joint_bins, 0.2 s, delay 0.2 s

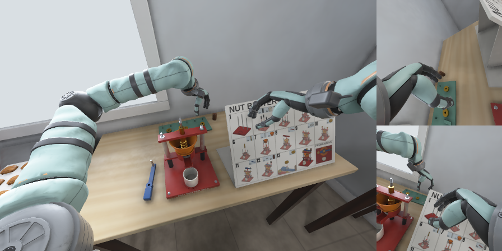R joints 97 57 -56 112 99 -62 78, 490 23 1108, -11 49 -86, 85 49 18, 26, tips 13 20 105, 20 59 105, 6 59 105. L joints 93 73 -63 101 101 -83 66, 592 225 1036, -1 0 -100, -98 18 1, 53, tips 13 -6 104, 17 -71 105, 3 -73 105. Torso joints 193. Base. Head 28 29. Camera 175 43 1323, 66 41 -63, 46 -88 -9

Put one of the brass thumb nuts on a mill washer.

128 128 128 128 128 128 128 83 128 128 128 128 128 128 128 128 128 118 113 129 98 118 144 103 130 128 126 128 128 129 128 128 129 128 128 128 128 128 128 128
